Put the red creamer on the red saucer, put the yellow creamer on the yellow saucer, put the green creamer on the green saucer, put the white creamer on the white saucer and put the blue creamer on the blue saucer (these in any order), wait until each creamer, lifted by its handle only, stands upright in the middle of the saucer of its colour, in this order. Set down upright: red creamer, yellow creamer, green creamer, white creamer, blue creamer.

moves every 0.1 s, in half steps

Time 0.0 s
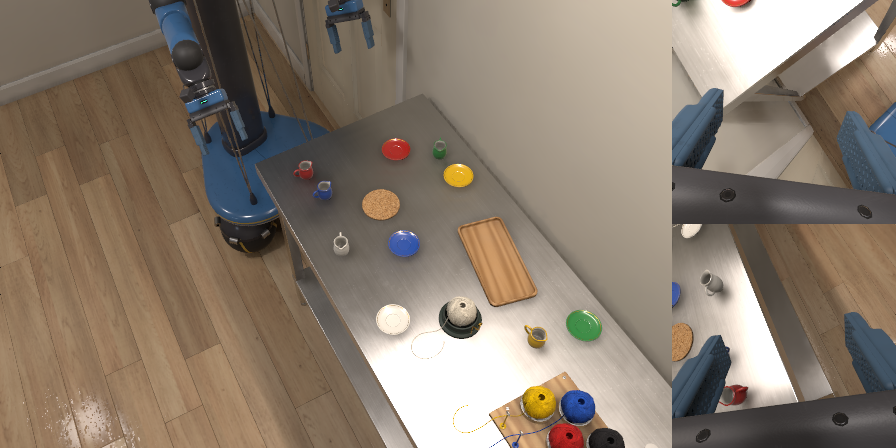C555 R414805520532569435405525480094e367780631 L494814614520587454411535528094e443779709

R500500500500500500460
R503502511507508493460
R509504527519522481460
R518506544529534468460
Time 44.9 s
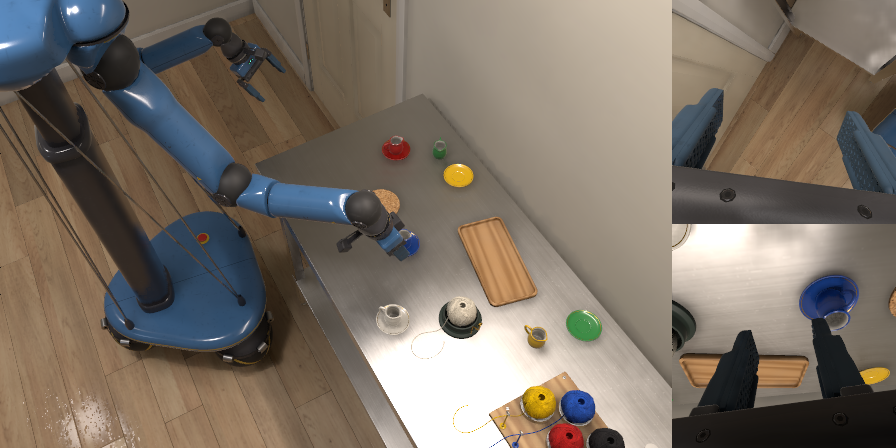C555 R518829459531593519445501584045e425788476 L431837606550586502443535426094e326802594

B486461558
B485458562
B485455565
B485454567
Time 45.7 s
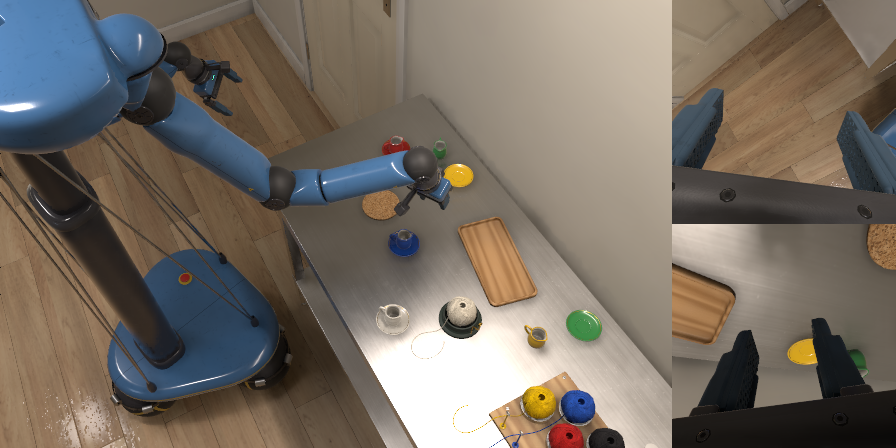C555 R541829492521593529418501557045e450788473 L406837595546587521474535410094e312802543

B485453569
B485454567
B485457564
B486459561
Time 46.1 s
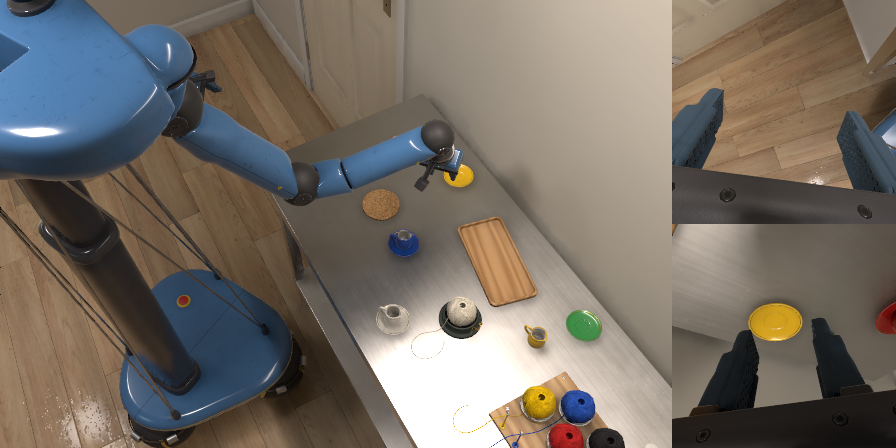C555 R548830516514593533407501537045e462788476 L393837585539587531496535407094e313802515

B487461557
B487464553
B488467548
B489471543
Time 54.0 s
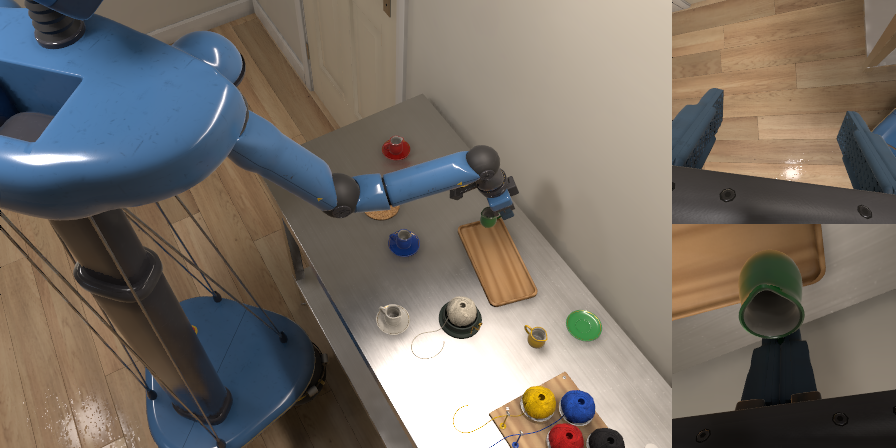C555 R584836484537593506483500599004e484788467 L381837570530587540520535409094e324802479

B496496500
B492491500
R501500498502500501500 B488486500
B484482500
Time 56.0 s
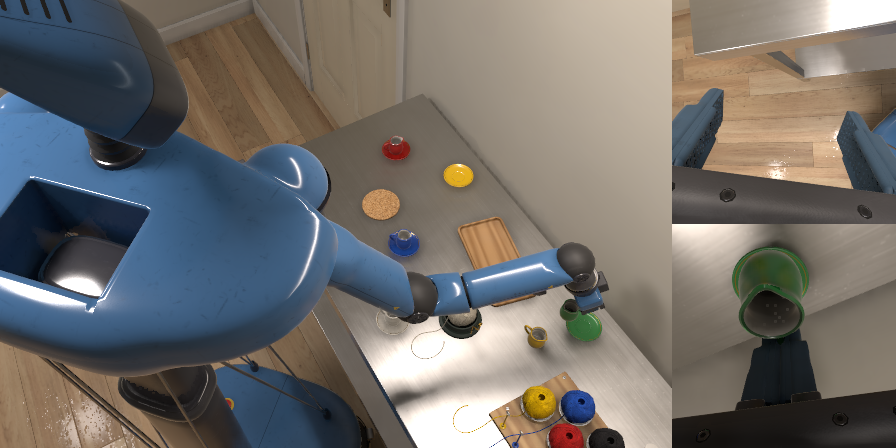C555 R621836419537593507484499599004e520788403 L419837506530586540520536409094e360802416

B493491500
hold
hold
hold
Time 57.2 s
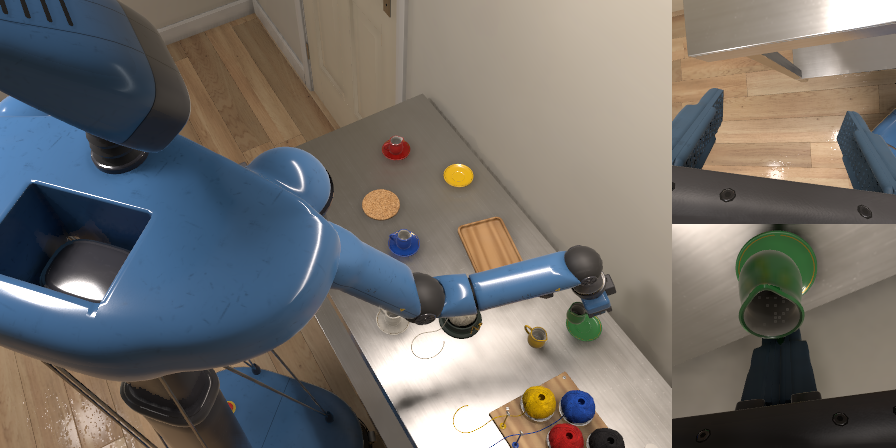C555 R626837419537593506483500599004e524787401 L419837505530586540520535409094e362802414

R549532508
R537546507
R521546503
R506540501
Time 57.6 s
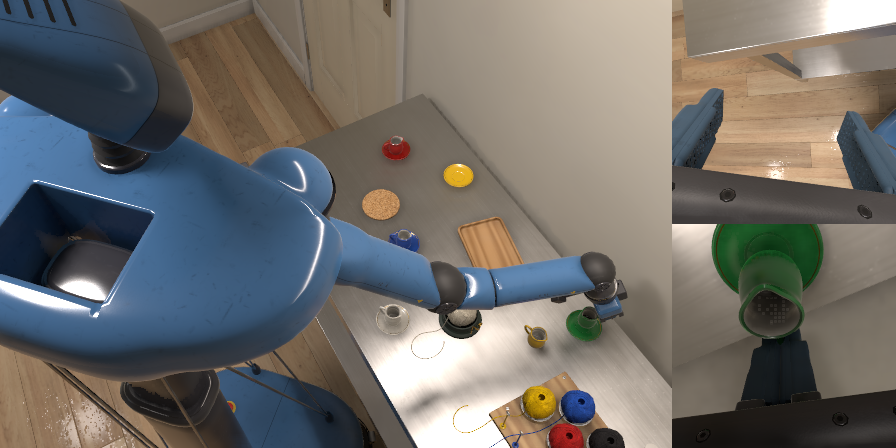C555 R633846420537593506483500599004e533779403 L420837505530587540520535409094e362802414

R500530500
R497520501501500498526
R498510499
R498506499
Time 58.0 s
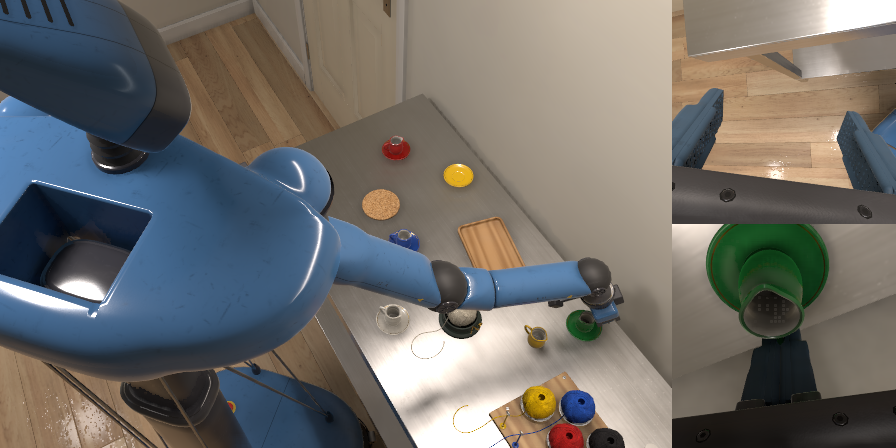C555 R633850420537592507483499599004e534778403 L420837505530587540520535409094e362802414

hold
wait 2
R500498500
hold
hold
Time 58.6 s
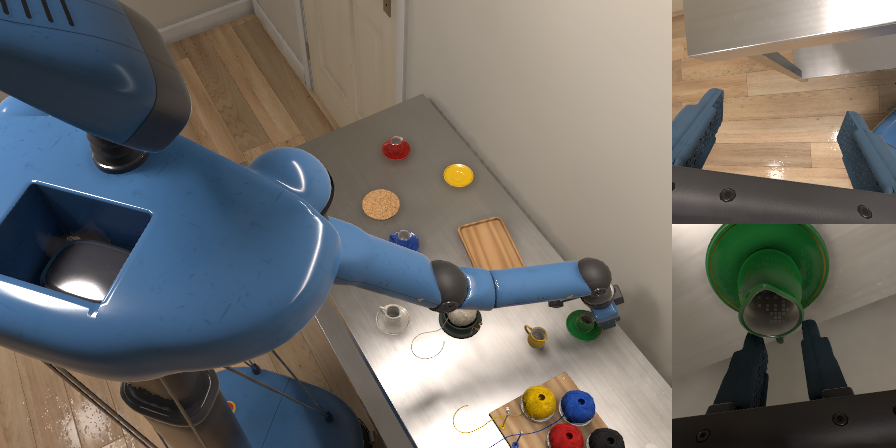C555 R633850420537593507483499599030e534778403 L420837505530587540520535409094e362802414

hold
hold
hold
R501500498
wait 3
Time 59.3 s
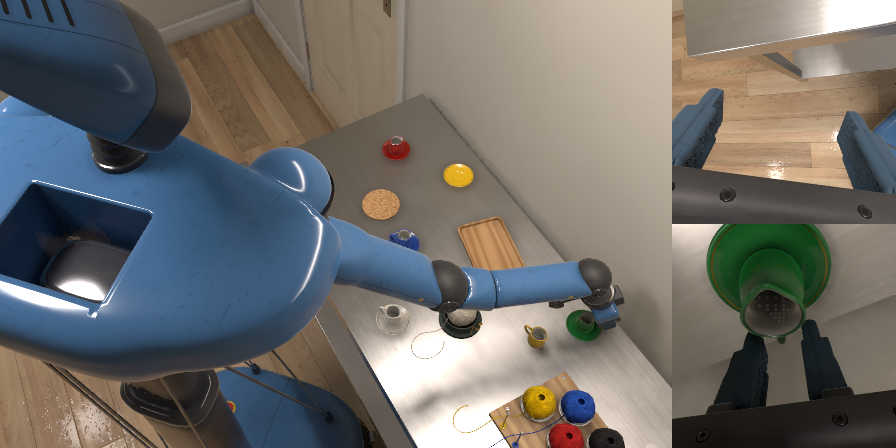C555 R633851420537593507483499599030e534778403 L420837505530587540520535409094e362802414

R497472501500500500515
R493448501499504502500
R469442501498518504500
R439446502500534504500
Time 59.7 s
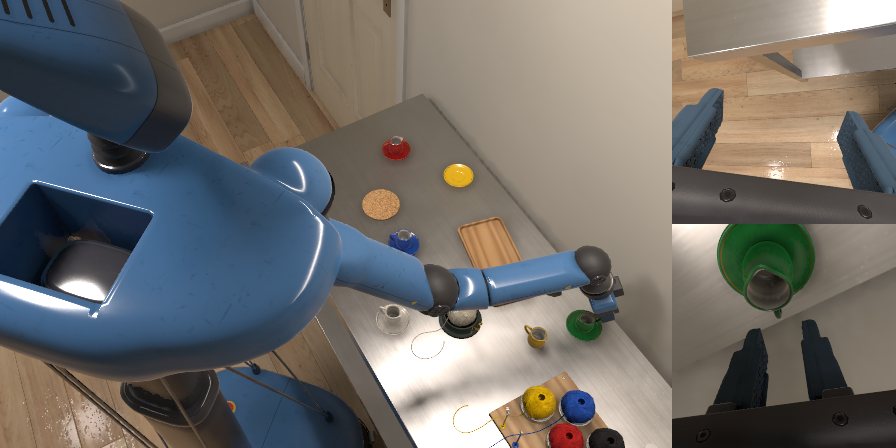C555 R628840420536593503493500600033e530782403 L420837505530587540520535409094e362802414

R411472500501550507500
R396496499501560507500
R397508502498560504500
R403510503498556504500
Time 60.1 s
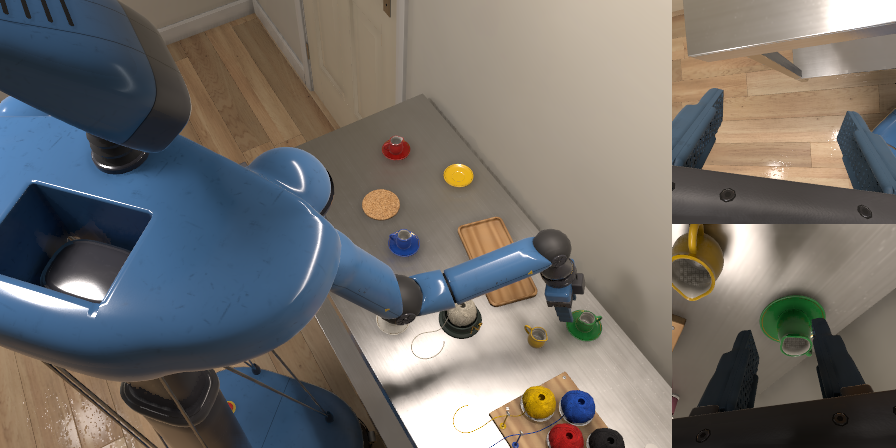C555 R607839420532594489535500594045e514792404 L420837505530587540520535409094e362802414

R413510501497550501500
R425508499498544499500
R436506500498538499500
R445504500496532498500
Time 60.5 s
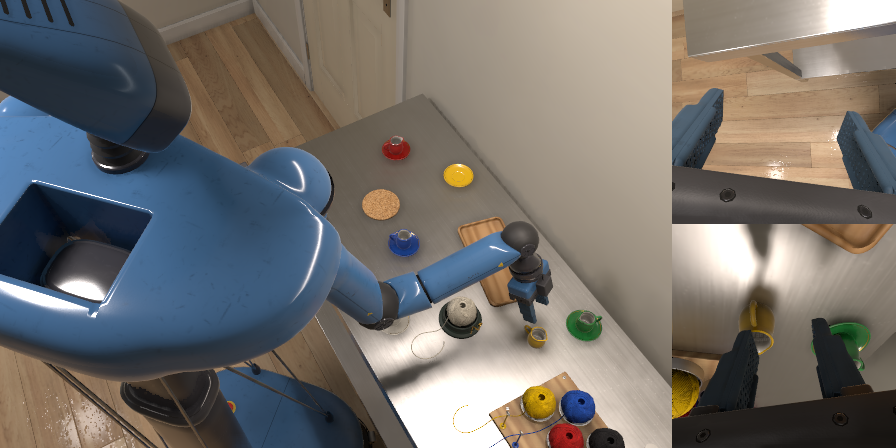C555 R591840420527594478563500578045e502797404 L420837505530587540520535409094e362802414

R456504499496524498500
R467504500498518499500
R482502500500510500500
hold
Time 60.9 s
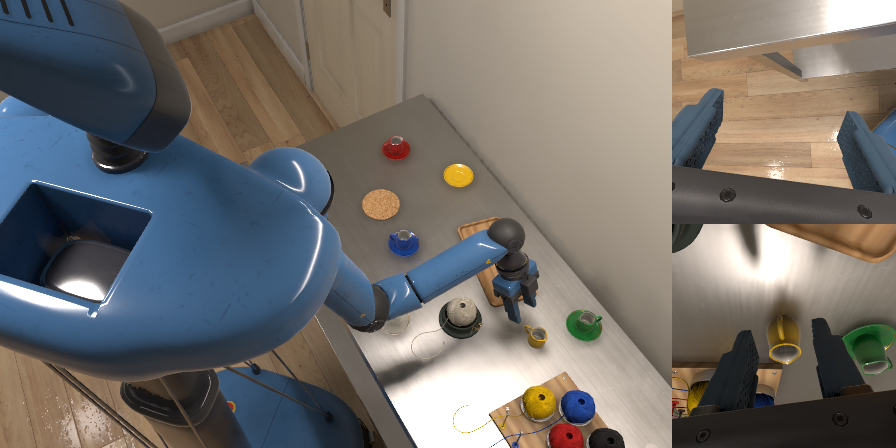C555 R585841420525593474571500570045e498799404 L420837505530587540520535409094e362802414

hold
R503522493500502500477
R504542487500506500500
R505548485
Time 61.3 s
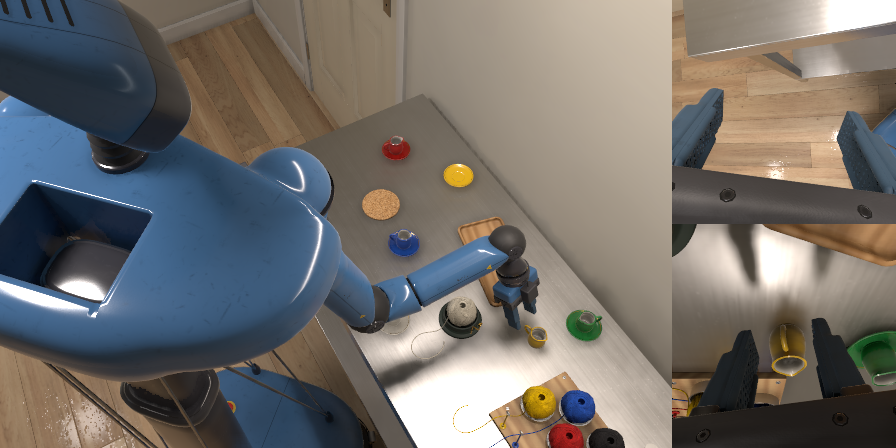C555 R586847418524593473573501568045e498799403 L420837505530587540520535409094e362802414

R507542486502504501500
R507532490
R505524494
R502512496
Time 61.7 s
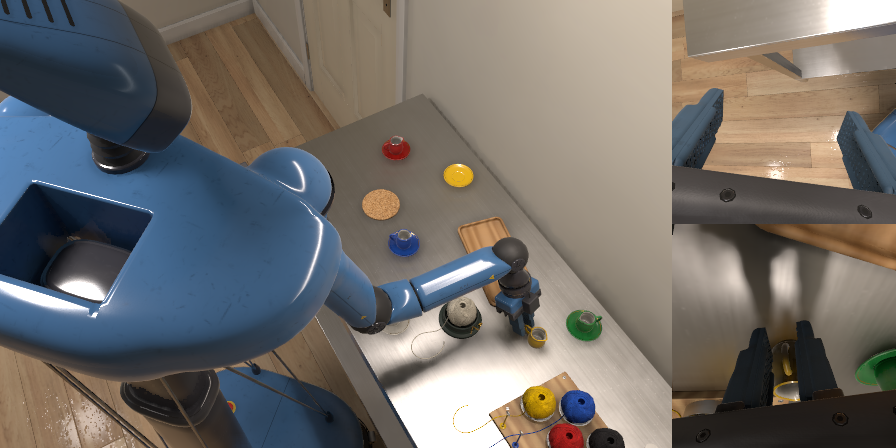C555 R587853416524594474574500568022e498799403 L420837505530587540520535409094e362802414

R501502498
hold
R500500500500500500478
hold
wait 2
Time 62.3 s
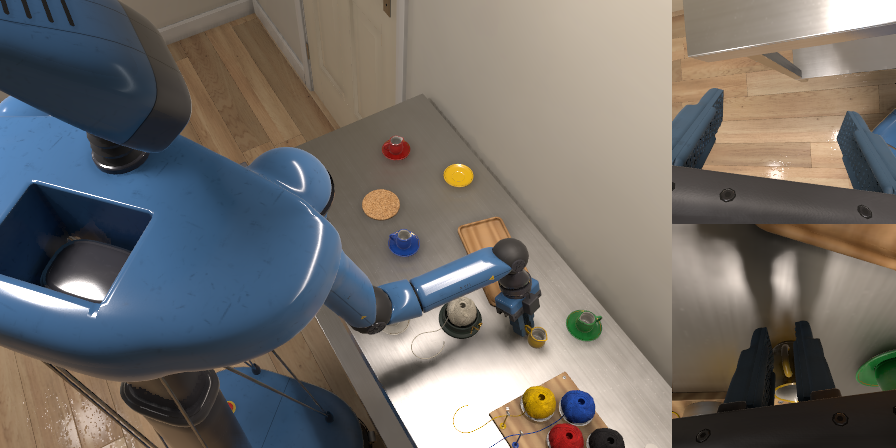C555 R587854416524594474574500568013e499799403 L420837505530587540520535409094e362802414

hold
hold
hold
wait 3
R499470502498498499500
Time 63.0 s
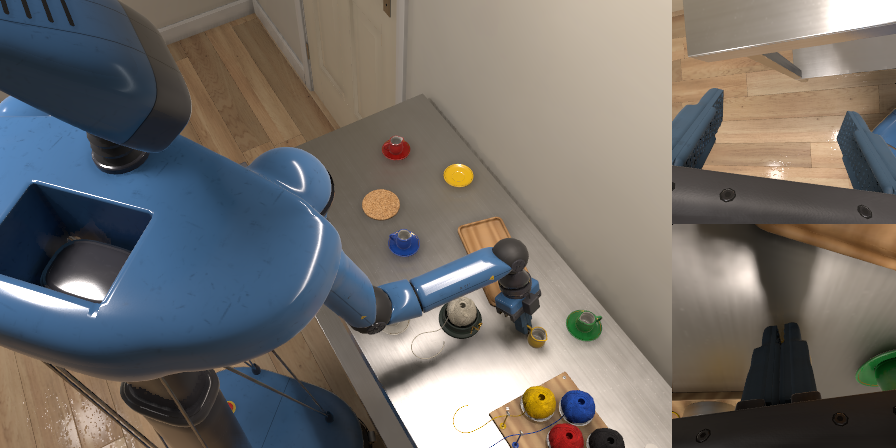C555 R587854416524594474574500568004e499799403 L420837505530587540520535409094e362802414

R497442510498496499500
R491432533500484500500
R484436561500470500500
R477456584500458500500
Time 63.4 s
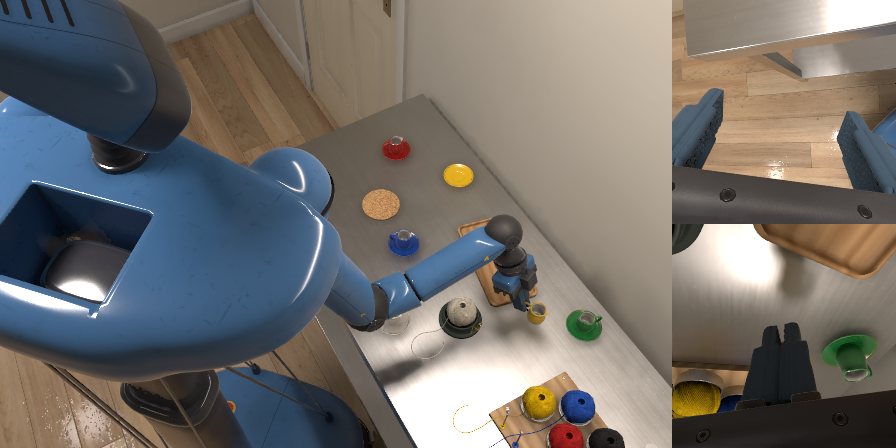C555 R584839426529593478561500579004e497799404 L420837505530587540520535409094e362802414

R475478599500452500500
R474492605500448500500
R474498605500448500500
R472500604502448501500
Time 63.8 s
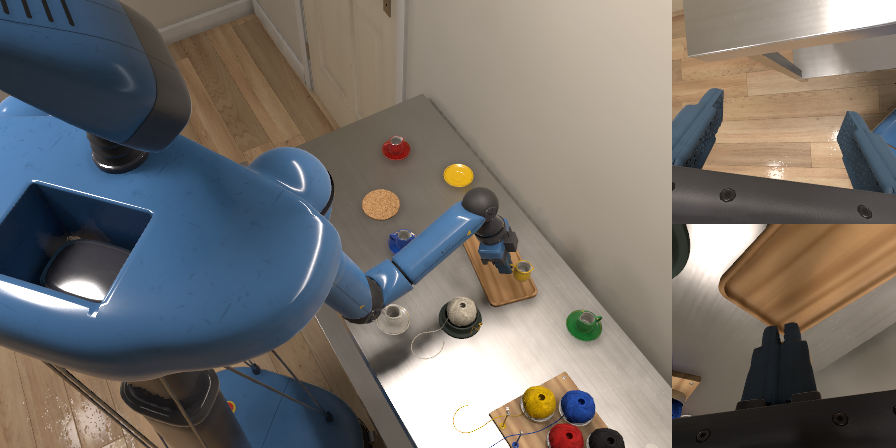C555 R578837449535593490526501597004e495799408 L420837505530587540520535409094e362802414

R472500604502448501500
R472500604500450500500
R471500606500450500500
R470500605502448501500
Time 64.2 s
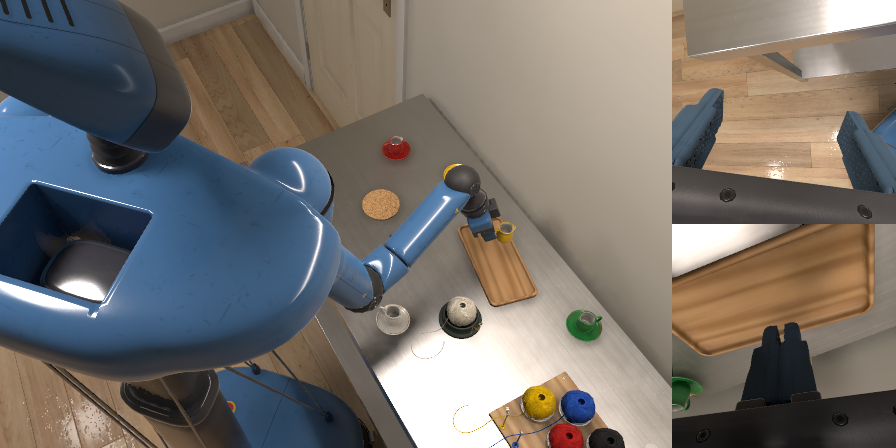C555 R571837473536593504487501599004e494798414 L420837505530587540520535409094e362802414

R470500605502448501500
R470500605502448501500
R470498605500448500500
R470498603500450500500
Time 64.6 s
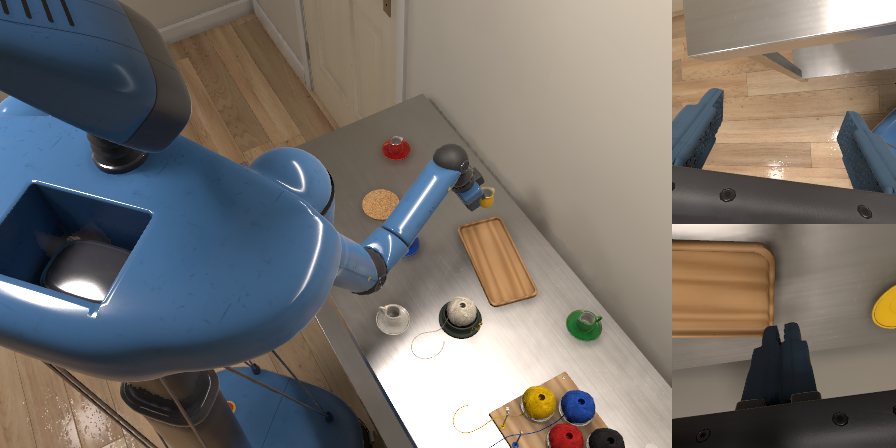C555 R564837496531593517449501586004e496795423 L420837505530587540520535409094e362802414

R470500601502450501500
R471504593502454501500
R474506583502458501500
R479512567500466500500
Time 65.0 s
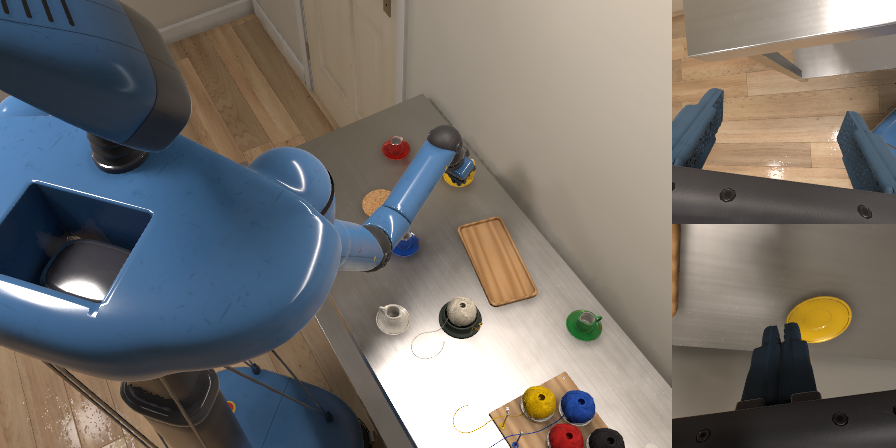C555 R558839516523593527423501564004e499789433 L420837505530587540520535409094e362802414

R484518552500474500500
R490522535502482501500
R493524519502490501500
R498514508
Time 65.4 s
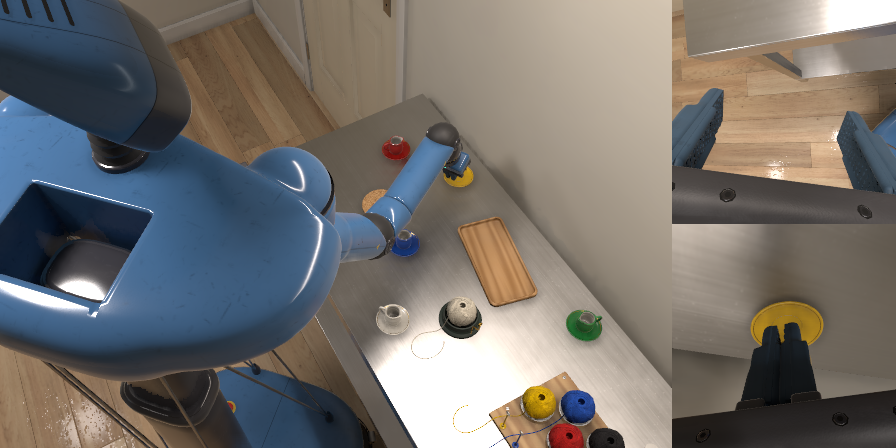C555 R556843523520594530416500554004e501786438 L420837505530587540520535409094e362802414

R500504500
hold
hold
R502514501500498500500
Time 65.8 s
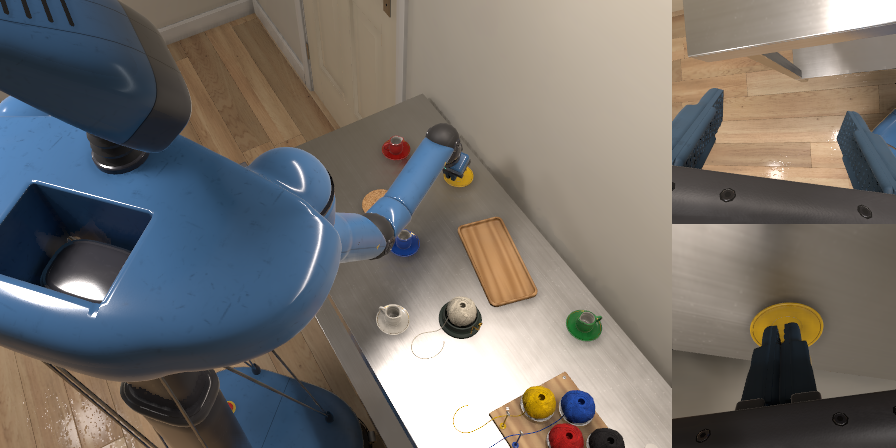C555 R556844523520593530416500554004e501786438 L420837505530587540520535409094e362802414

R502528501
R502530501
R502526501
R503520499
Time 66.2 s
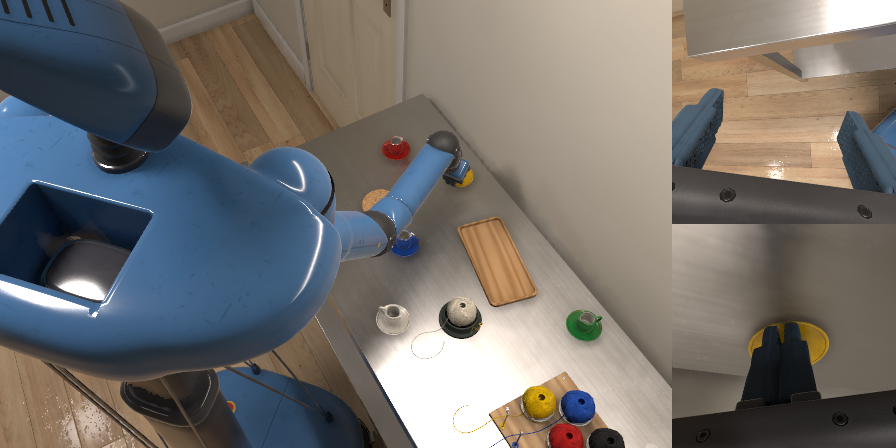C555 R556851523519593530415500553004e502785439 L420837505530587540520535409094e362802414

R501514498501500498526
hold
hold
R500500500
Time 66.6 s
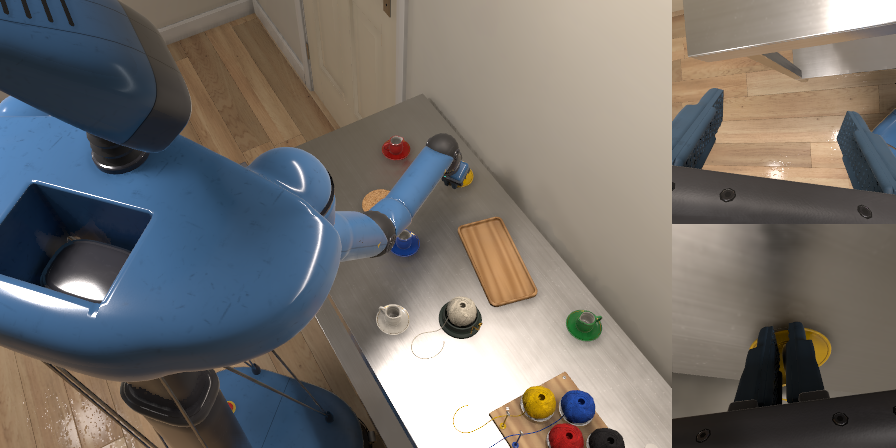C555 R556852523520593530415501553018e502785439 L420837505530587540520535409094e362802414

hold
hold
hold
hold
R494470490
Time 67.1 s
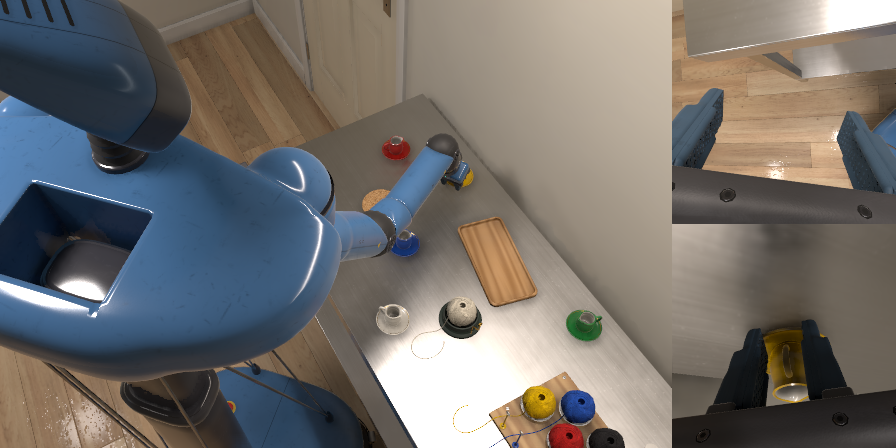C555 R556852523520593530415501553030e502785439 L420837505530587540520535409094e362802414

R487440481500500500520
R483424474
R480414473
R482418473
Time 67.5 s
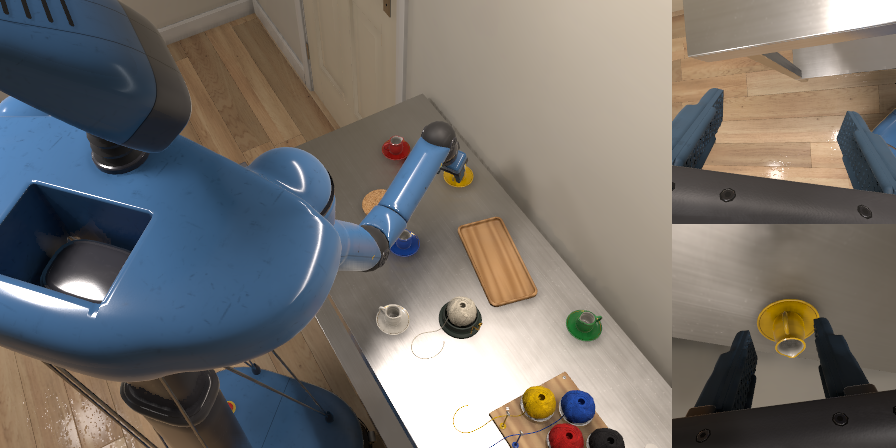C555 R553836518520593531415501553048e498790433 L420837505530587540520535409094e362802414

R484430477
R487442481
R490454484
R495474491
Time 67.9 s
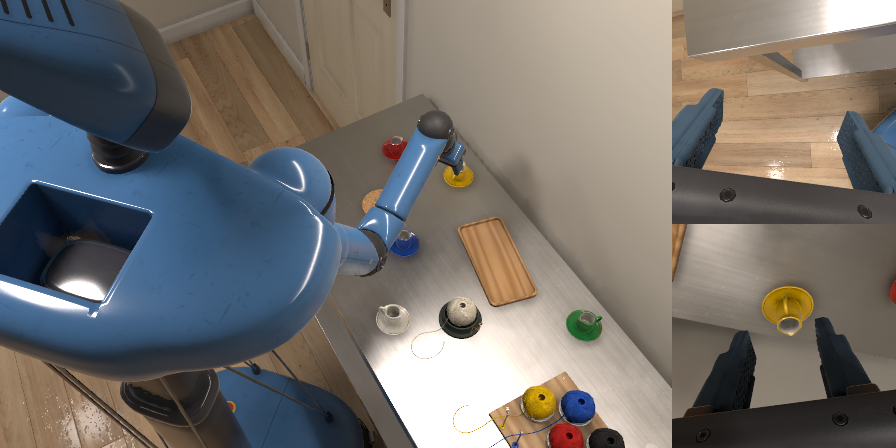C555 R550822513520593530415501553050e497791431 L420837505530587540520535409094e362802414

R499492497
hold
hold
hold
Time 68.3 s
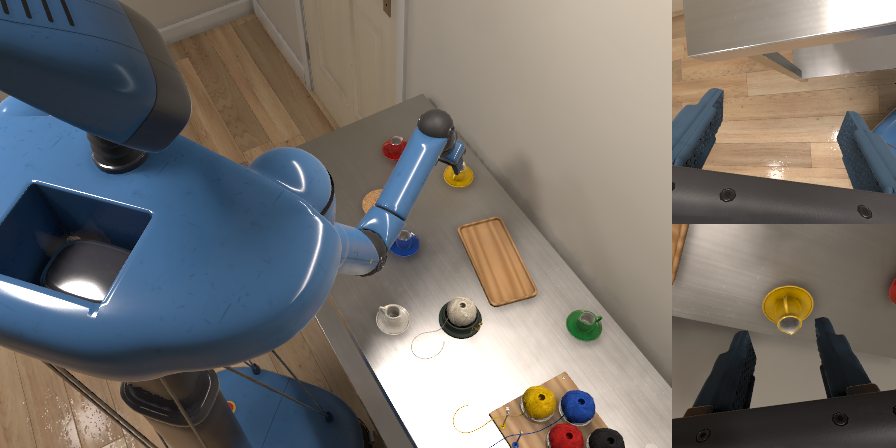C555 R550822513520593530415501553050e497791431 L420837505530587540520535409094e362802414

hold
hold
hold
hold
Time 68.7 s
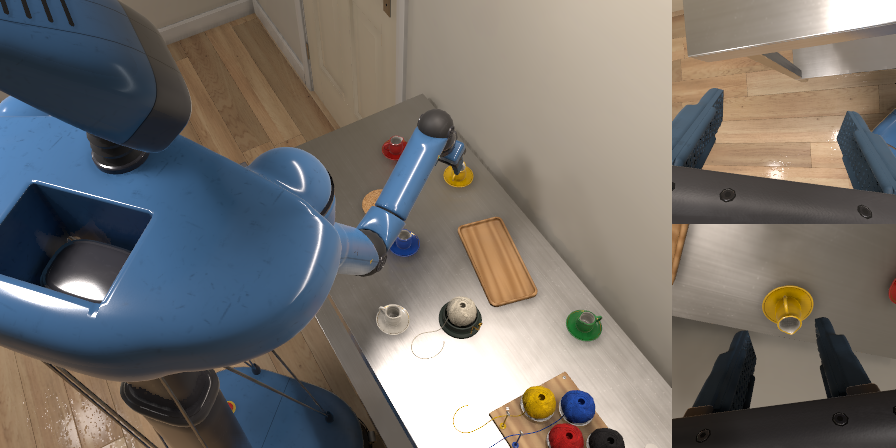C555 R550822513520593530415501553050e497791431 L420837505530587540520535409094e362802414

hold
hold
hold
hold
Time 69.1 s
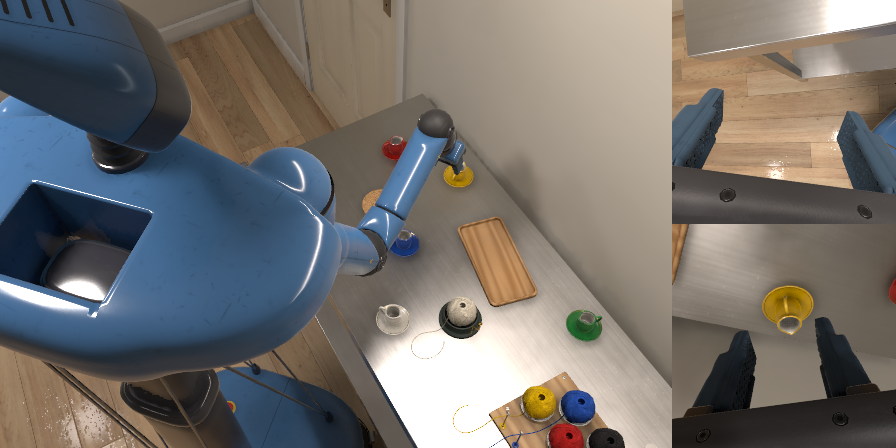C555 R550822513520593530415501553050e497791431 L420837505530587540520535409094e362802414

hold
hold
hold
hold
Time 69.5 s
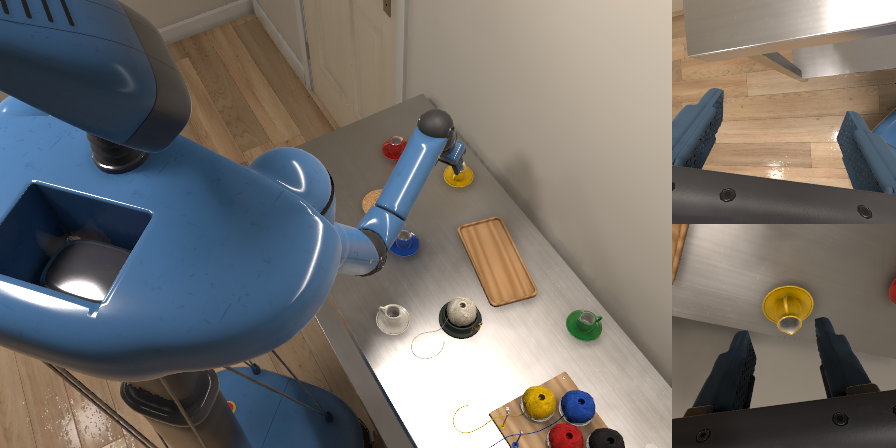C555 R550822513520593530415501553050e497791431 L420837505530587540520535409094e362802414

done
